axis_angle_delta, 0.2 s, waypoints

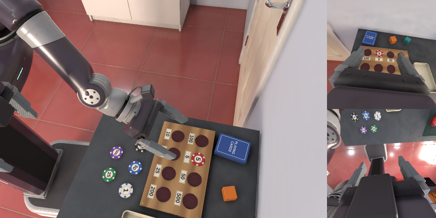R 314 -154 1100, 0 0 -100, 0 -100 0, 94. L 584 -42 924, 81 -17 -56, -20 -98 0, 94. Camera 626 -296 1466, -13 52 -85, 99 13 -7

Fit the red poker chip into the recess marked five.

right position: 0.0 0.0 0.0; rotation: -0.32 -0.95 0.02 0.2
left position: -0.9 0.2 0.5; rotation: 0.69 0.67 0.26 0.3
